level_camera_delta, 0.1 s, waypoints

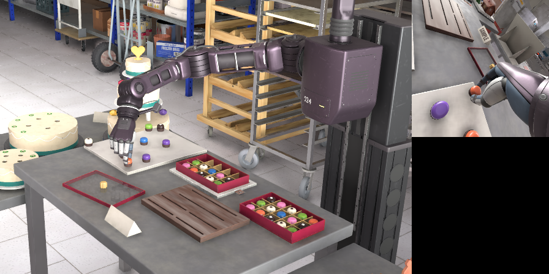R -201 790 1796, 0 100 0, -18 0 -98, 11, tips 12 22 104, 13 54 106, 5 36 60, -9 34 53, -18 33 48. Base. Camera 828, 1 37 93, 100 -3 0

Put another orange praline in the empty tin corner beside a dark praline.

R500494500500500501489t501504499i501496499m500500501r500499500l500500500 B500500500
